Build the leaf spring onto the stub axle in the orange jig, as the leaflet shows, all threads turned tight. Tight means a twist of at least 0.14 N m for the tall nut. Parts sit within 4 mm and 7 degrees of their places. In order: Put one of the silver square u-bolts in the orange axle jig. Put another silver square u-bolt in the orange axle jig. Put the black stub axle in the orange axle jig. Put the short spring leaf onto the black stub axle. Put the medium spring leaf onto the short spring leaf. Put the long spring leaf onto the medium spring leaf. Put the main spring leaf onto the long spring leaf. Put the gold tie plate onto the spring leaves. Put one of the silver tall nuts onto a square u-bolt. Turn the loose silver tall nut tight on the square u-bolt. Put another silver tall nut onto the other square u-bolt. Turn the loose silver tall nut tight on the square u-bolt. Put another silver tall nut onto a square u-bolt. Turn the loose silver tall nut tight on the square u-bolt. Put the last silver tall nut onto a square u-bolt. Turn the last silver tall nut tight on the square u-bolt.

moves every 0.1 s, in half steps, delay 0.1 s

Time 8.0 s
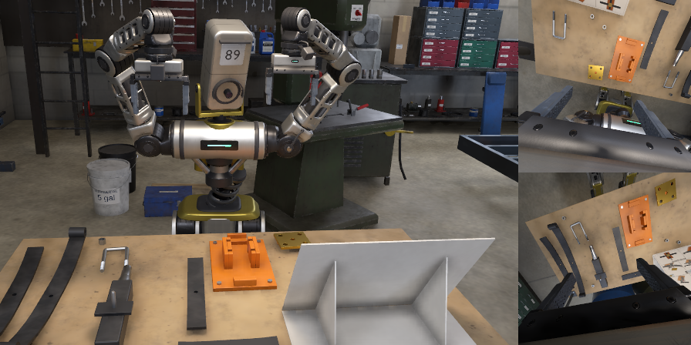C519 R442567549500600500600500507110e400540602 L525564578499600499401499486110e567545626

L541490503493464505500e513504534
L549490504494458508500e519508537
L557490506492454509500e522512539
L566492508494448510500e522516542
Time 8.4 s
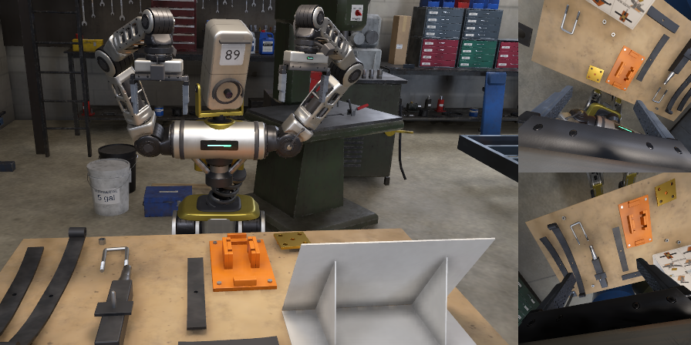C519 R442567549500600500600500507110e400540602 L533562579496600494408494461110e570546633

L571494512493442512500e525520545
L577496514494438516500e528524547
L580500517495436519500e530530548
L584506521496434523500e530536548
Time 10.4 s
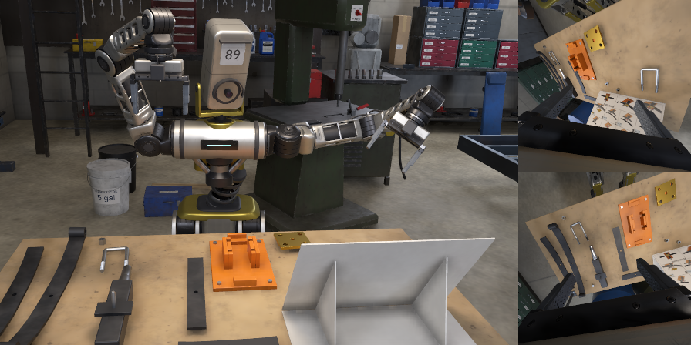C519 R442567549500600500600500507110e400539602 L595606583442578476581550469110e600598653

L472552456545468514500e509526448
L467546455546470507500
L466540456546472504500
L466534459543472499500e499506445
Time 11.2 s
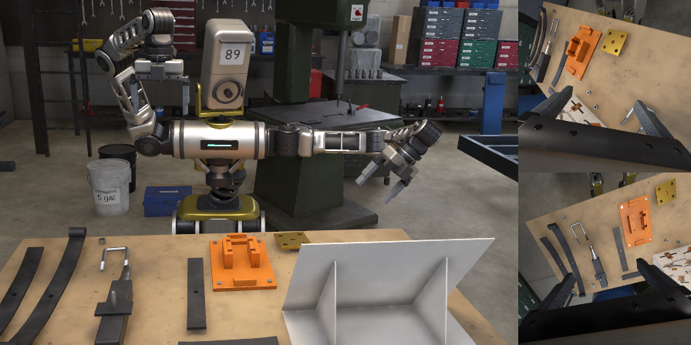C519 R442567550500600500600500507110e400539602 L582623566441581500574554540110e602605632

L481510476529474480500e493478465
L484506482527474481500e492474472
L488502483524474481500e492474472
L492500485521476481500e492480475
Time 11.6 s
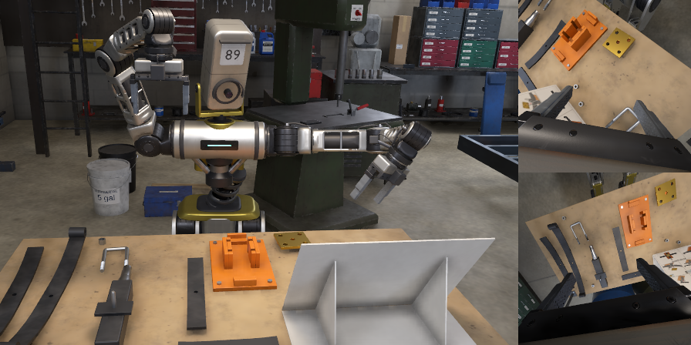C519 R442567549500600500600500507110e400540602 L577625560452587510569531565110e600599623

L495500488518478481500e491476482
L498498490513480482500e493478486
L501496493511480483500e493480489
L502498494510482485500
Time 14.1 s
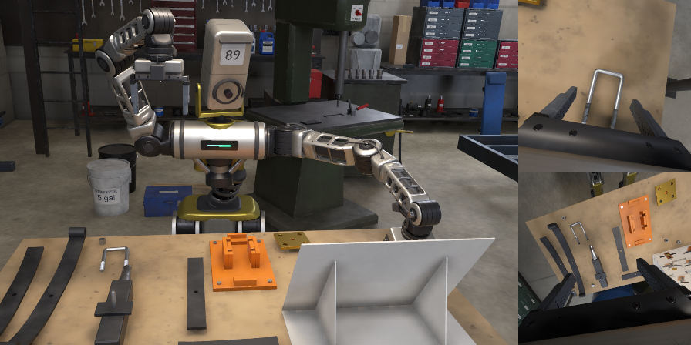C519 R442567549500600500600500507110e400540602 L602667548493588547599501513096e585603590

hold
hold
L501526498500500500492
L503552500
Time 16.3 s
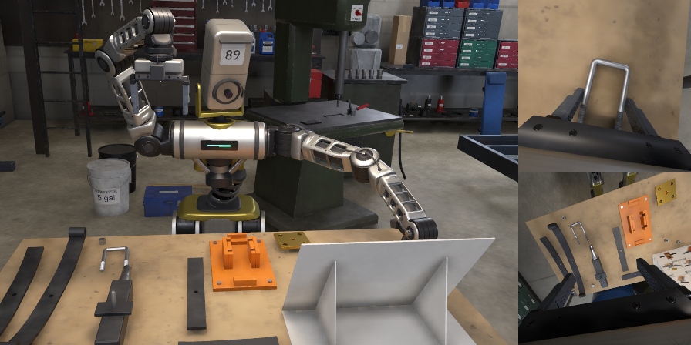C519 R442568549500600500600500507110e400540602 L602677548495589546599500512075e584608589

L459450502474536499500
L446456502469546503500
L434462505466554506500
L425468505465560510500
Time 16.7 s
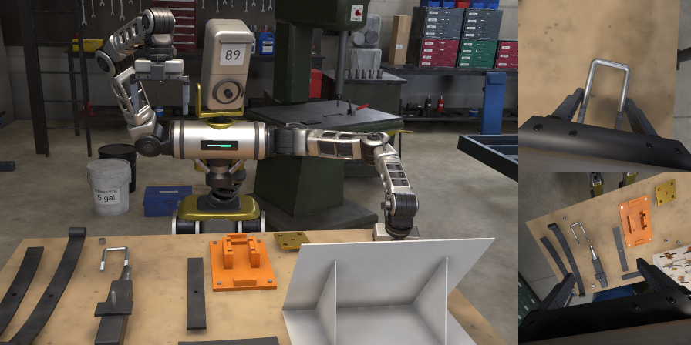C519 R442567549500600500600500507110e400540602 L595667548504596529599500488075e593600603

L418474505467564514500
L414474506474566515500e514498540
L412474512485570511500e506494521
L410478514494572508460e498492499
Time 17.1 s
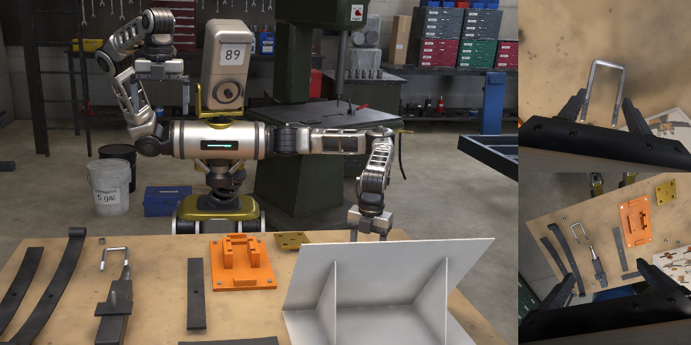C519 R442567550500600500600500507110e400540602 L578661549503600503583499445065e598599616

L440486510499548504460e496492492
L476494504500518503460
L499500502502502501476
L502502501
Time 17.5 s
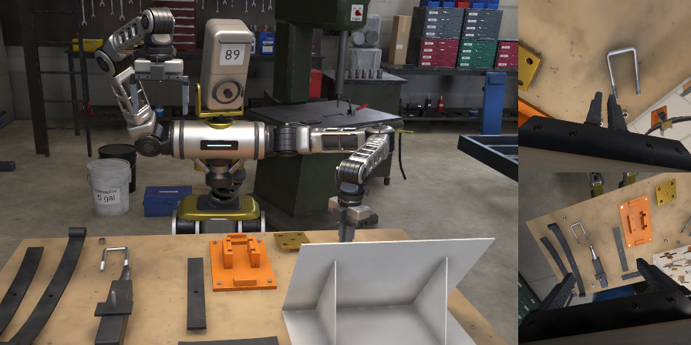C519 R442567549500600500600500507110e400540602 L566657551500600500559499420010e598597616

hold
L501500498501498498540
L512504495506490492540
L523512491514480483540
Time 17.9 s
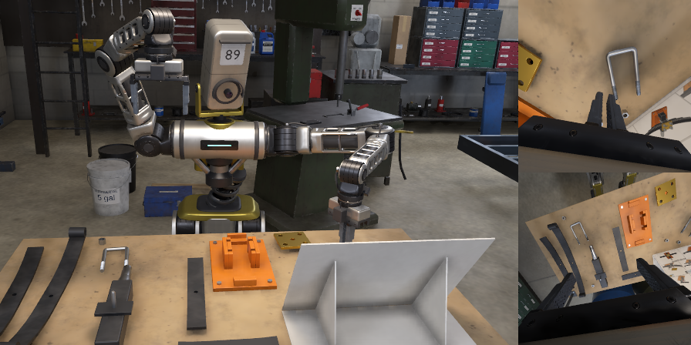C519 R442567550500600500600500507110e400540602 L566657551501600501560500420024e598597615

L533520486525468474540
L540524484531460469540
L541524485536456470518
L536524488535460474500
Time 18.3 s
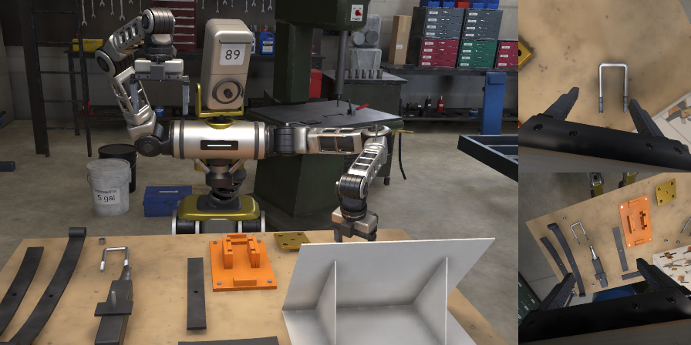C519 R442567549500600500600500507110e400540602 L573662548517596522578500438097e593595604

L526526491525472482500
L514526493515484489500
L507518498507492495500
hold
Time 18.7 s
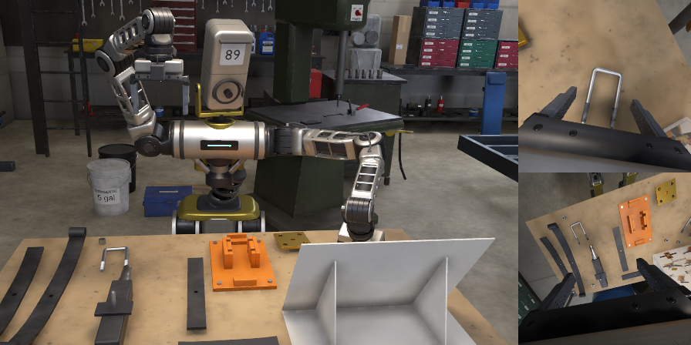C519 R442567549500600500600500507110e400540602 L578667546522588541589500453096e585598591

hold
L498504499500502500492
L500526497
L500550497
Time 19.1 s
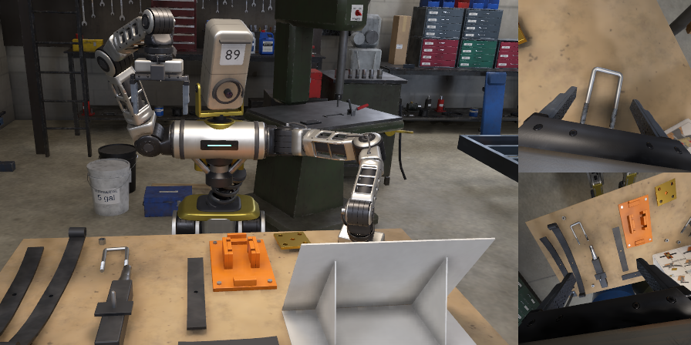C519 R442567550500600500600500507110e400540602 L578668546522588542589500454096e584598590

L500554500499500502500
L500542500
L500522500
L500508500
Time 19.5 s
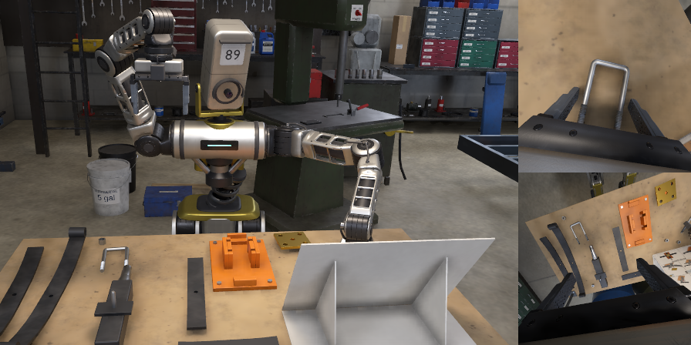C519 R442567549500600500600500507110e400540602 L578678546521588542589500454088e583603588

hold
L500500500500500500460
L500500500500500500460
L500500500500500500490
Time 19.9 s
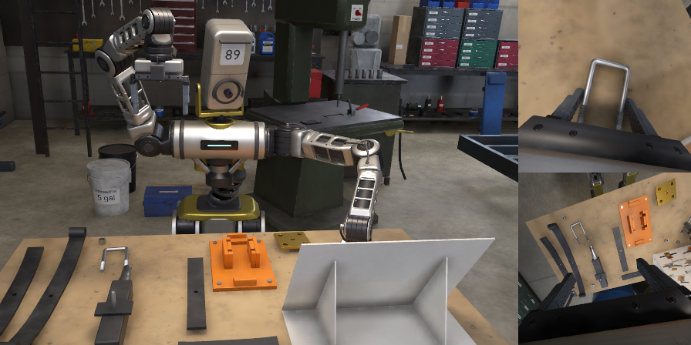C519 R442567549500600500600500507110e400540602 L578678546521588541589500454075e583603588

L500500500500500500490
L500500500500500500490
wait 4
L496478499496504502500
L488454495491510505500e513470519
L465440486481526513500e518460528
L440440481473544519500
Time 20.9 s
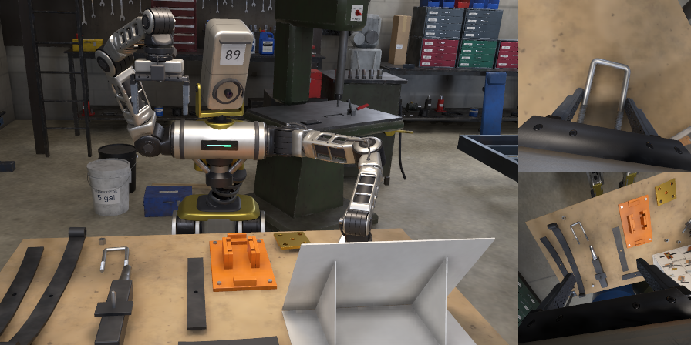C519 R442567549500600500600500507110e400539602 L577674546521590537587500451075e585600590

L424448479471554525500
L420458477473558529500
L414466478477562530500
L410468480481564529500
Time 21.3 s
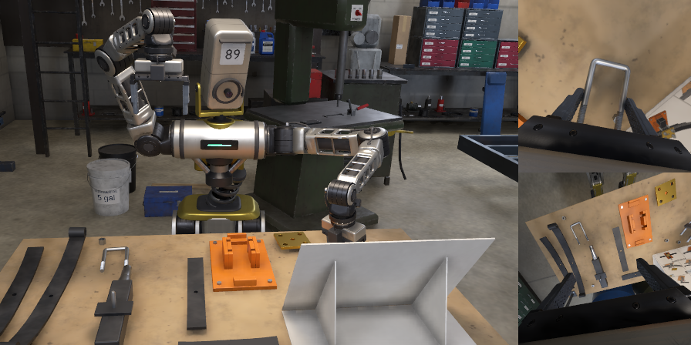C519 R442567549500600500600500507110e400539602 L563663541514598511563500422075e589595597

L408468486489566522500
L408468491495568519500
L411468501498568522500
L414468509500566528500e487496484
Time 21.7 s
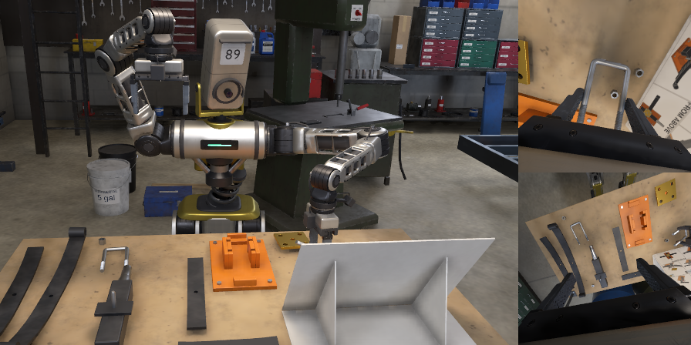C519 R442567549500600500600500507110e400539602 L543657538498600499519500402075e588594596

L418468517505564535500e489500485
L418466523508562538500e487508481
L423468533512560539500e485514477
L428470539518558538500e481514473
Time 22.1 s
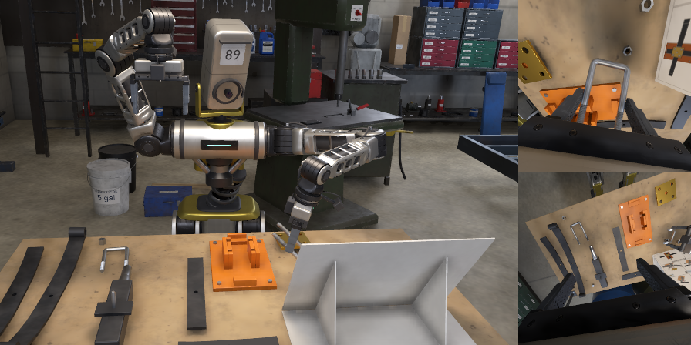C519 R442567549500600500600500507110e400540602 L525650541475597508471500404075e585595592

L433468546523558538500e474514468
L435468550526558537500
L438466555530558533500
L443468559534558528500
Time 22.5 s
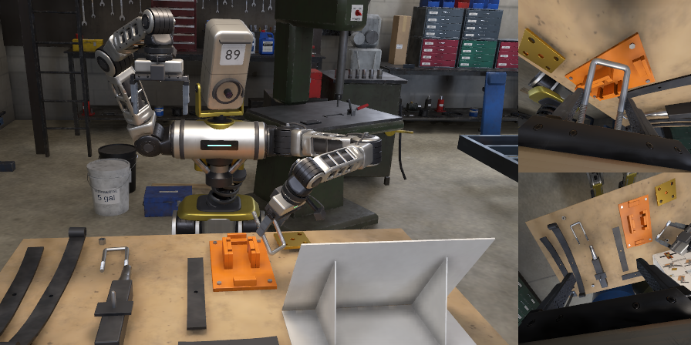C519 R442567549500600500600500507110e400540602 L511644551459584537433500425075e580598585

L444472560535558524500
L446480562536558519500
L449498559534558515500e420530449
L456520552531554510500e421530458
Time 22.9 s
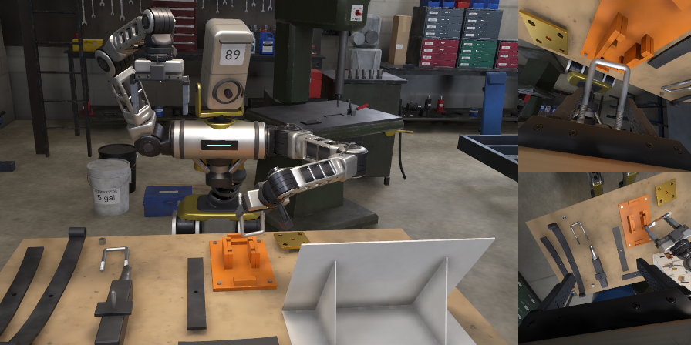C519 R442567549500600500600500507110e400539602 L499638564469563572408500460075e567604575

L471536535522536505500
L486540517514516502500
L498526506
hold
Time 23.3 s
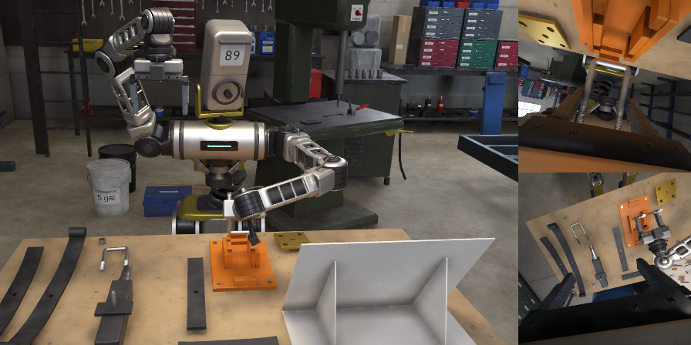C519 R442567549500600500600500507110e400540602 L492644571489548587401500487075e554611568

hold
hold
L500504497
L500508497503500500500
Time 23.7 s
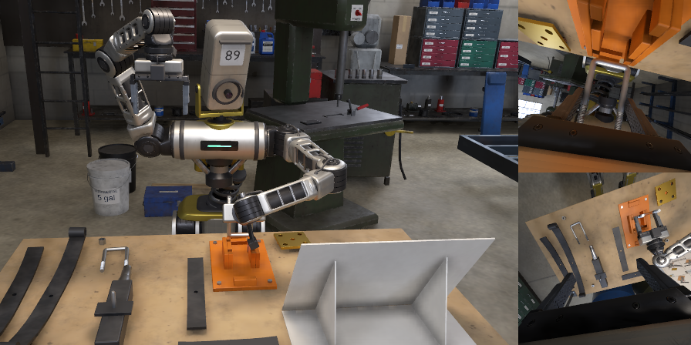C519 R442567549500600500600500507110e400540602 L492646572489547587401500487075e554611568

L500512497
L500516500
L500522500
L500528500
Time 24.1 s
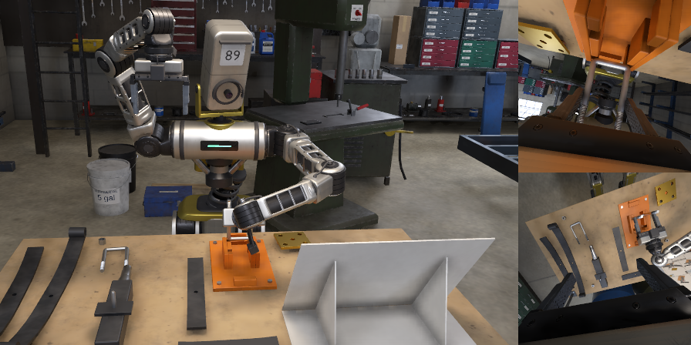C519 R442567549500600500600500507110e400540602 L492649571489546588401500487075e554613568

L500532500
L500532500
L500530500
L500526500
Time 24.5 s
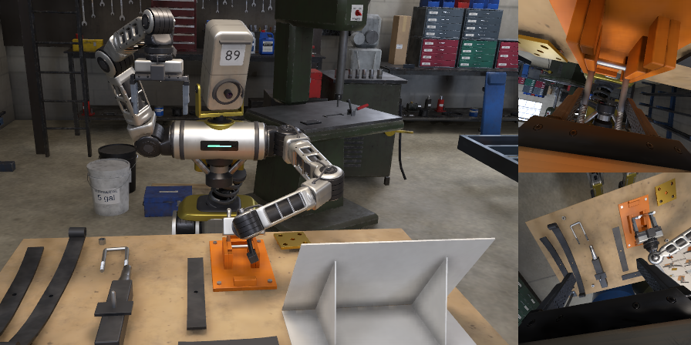C519 R442567549500600500600500507110e400540602 L492656571489546588401500487075e553617568

L500520500
L500514500
hold
hold
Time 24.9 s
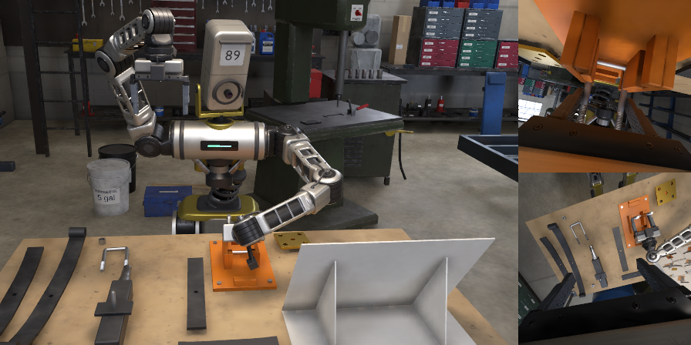C519 R442567549500600500600500507110e400540602 L492660571489546588401500487075e552619568

L500500500500500500519
hold
hold
hold
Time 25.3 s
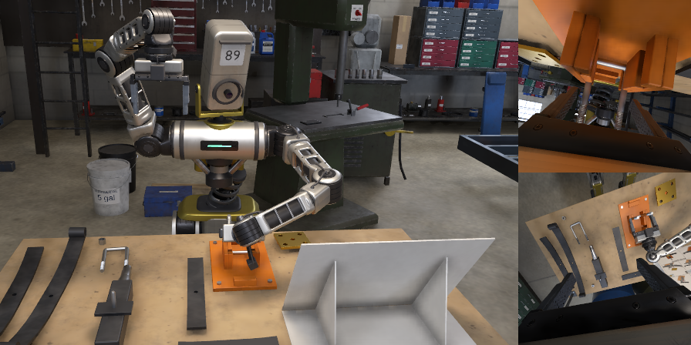C519 R442567549500600500600500507110e400540602 L492660571489546588401500487094e552619568

R499504502500504500486 L500498500
R490524502500520500500e476504498 L500478500
R482546503500540500500e453514494 L500454500
R471572504500562500500e435526490 L498426499496500499500
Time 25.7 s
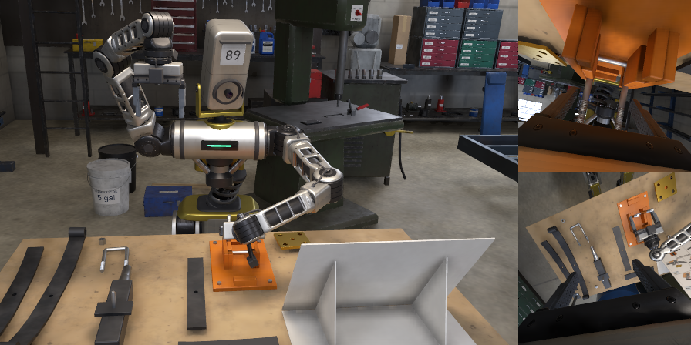C519 R440571550500600500600500497096e398540602 L492656571489546588401500487094e552619568

R466588506500578500500e423538486 L503408497490500499500
R462596508500584500500e420548483 L518400491474500497500
R462598508500588500500e423556480 L537408481458500494500e541408519
R462598508500590500500e427562478 L565434468444500492500e556398536
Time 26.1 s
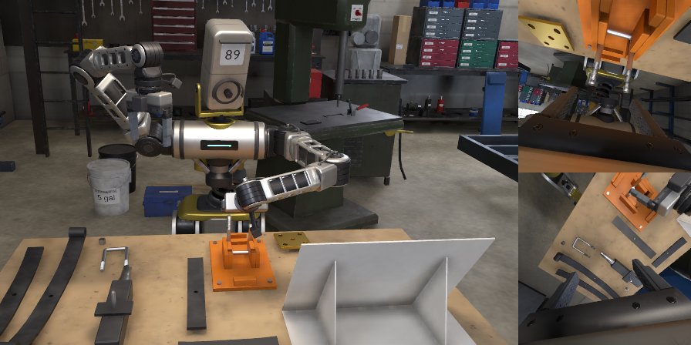C519 R433590551500600500583500444096e383548599 L494637570489558581401500487094e556607569

R462598508500590500500e433566481 L591464456437500492500e570414553
R462598508500588500500e438566487 L606492448431500492500e581446565
R462598508500588500500e449558496 L611506444430500491500
R460598508499588507500e461550496 L613510443432500491500
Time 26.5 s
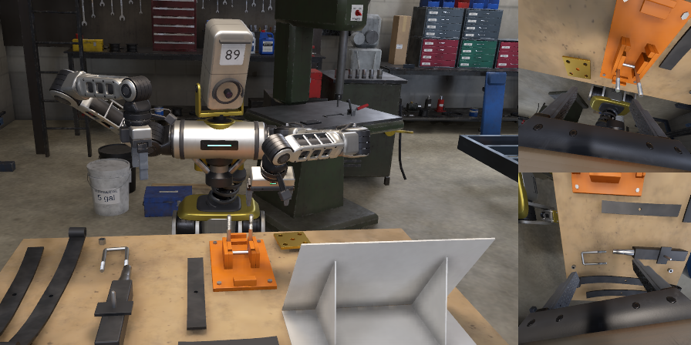C519 R425611553500600500532500405096e369561595 L514631560494589545401500487094e571590579

R457596508500586516500e479536491 L611510444438500490500
R458592509504582527500e498528475 L610508446451500493500
R460588511509580536500e515518460 L609508450465500495500
R459586512516578540500e525522448 L604510456481500497500
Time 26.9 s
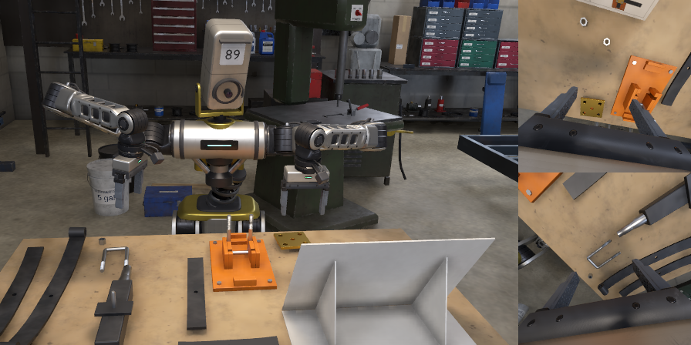C519 R416631555487599505471501404096e363570593 L537633549499600505401499487094e586590595

R459582515522576539500e529524446 L592512465
R462582518527576536500e522542445 L567516475498500499500
R466582519531576531500e515554450 L544520485
R471582520532574524500e505564460 L522512492
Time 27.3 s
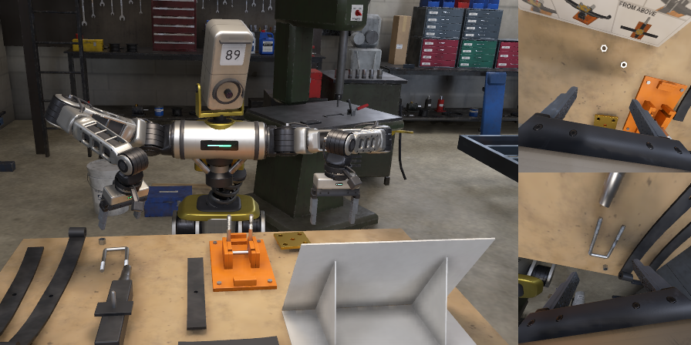C519 R408649558471589535424501435096e369576581 L555636542499600500401499487094e592593603

R476580516528568516500e492572475 L507504498
R483568512521552509500 L500500500
R488552508512534505500
R496528505504516501500e492524501
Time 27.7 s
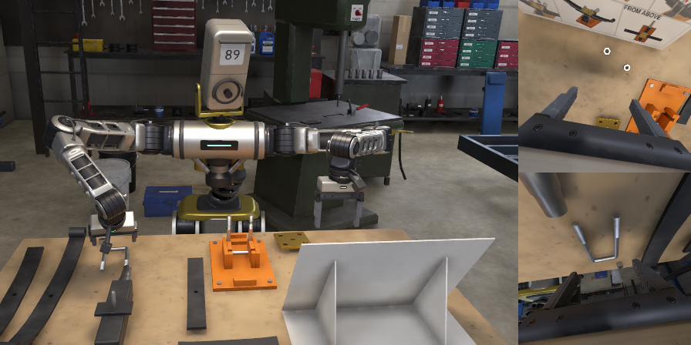C519 R403665561483577562403500474096e368590575 L556637542500600500401500487094e592594603

R499510502
hold
hold
hold
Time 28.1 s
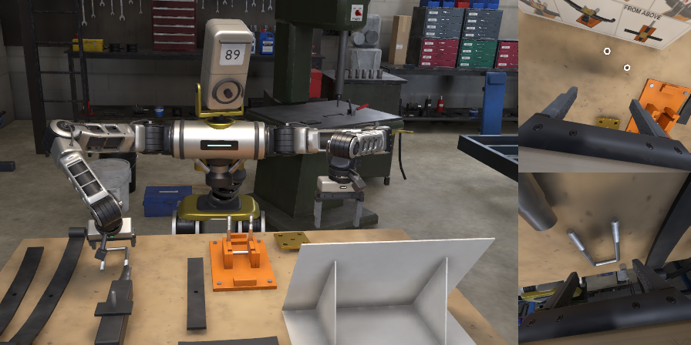C519 R403667562486576563402500479096e368593575 L556637542500600500401500487094e592594603

hold
R501526498498500499492
R503552497e503536490
R501556498e505540488
R501542498e504526493
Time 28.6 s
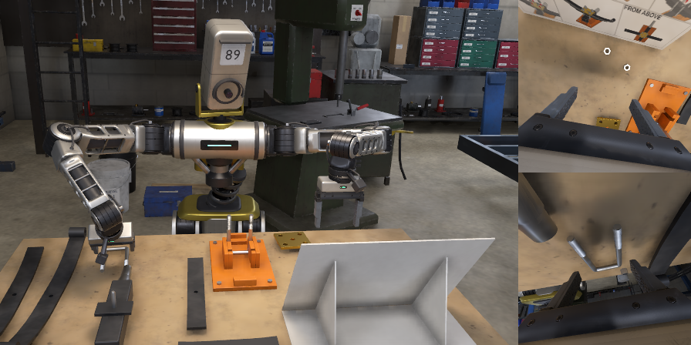C519 R403672561487577563402500479088e368596574 L556637542500600500401500487094e592594603

R500522500e505512494
R500510500e501504498
Re500500500
R500500500499498502460
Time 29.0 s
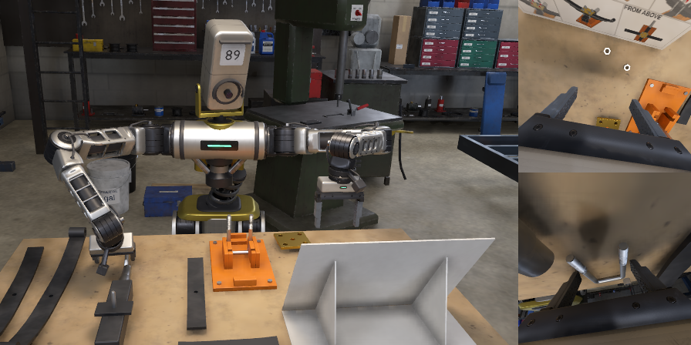C519 R403678561486577563402500479088e369600573 L556637542500600500401500487094e592594603

R500500500500498500460
R500500500500500500460
R500500500500500500490
R500500500500500500490
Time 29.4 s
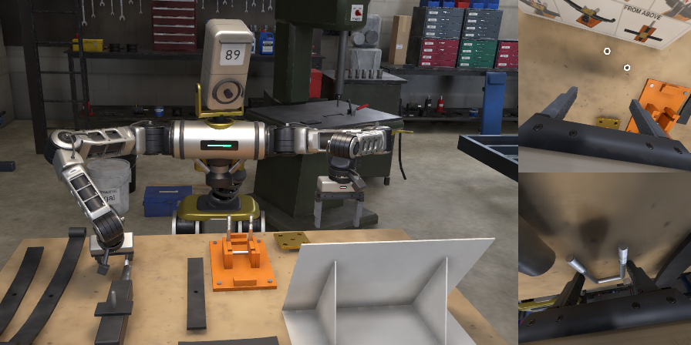C519 R403678561486577562402500478075e369600573 L556637542500600500401500487094e592594603

R500500500500500500490
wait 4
R503478500496496499500
R508456496490490497500
R525444492480474493500
R543444489472456490500
